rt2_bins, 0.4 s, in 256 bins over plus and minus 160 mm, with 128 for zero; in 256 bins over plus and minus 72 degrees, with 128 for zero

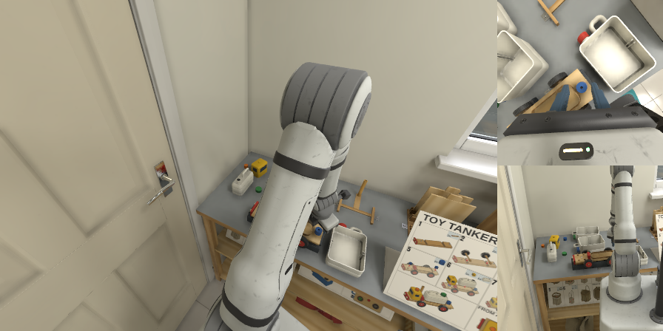R 70 -445 880, -5 -35 -93, -92 39 -10, 42. Base. Head -51 39. Camera -23 83 1533, 49 -60 -63, -78 -63 0

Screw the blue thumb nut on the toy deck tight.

0 128 126 129 142 139 144 158 128 128 128 128 128
